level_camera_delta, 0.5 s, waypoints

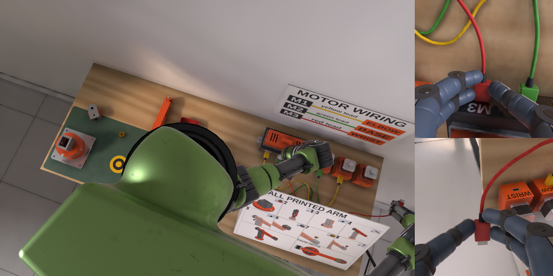R 641 1150 90, 3 84 55, -94 -16 29, 10, tips 0 -17 144, 12 7 146, -12 12 146. L 312 1251 261, 14 99 -4, -92 14 38, 9, tips 0 13 144, 12 -10 146, -12 -16 147. Base. Camera 1285, -1 96 28, 100 1 0

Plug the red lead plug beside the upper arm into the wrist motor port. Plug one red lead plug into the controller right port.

R500500500500500500490t500510496i500493497m500492497 L501500501500500500522t500511502i500485501m500492500 B500500500
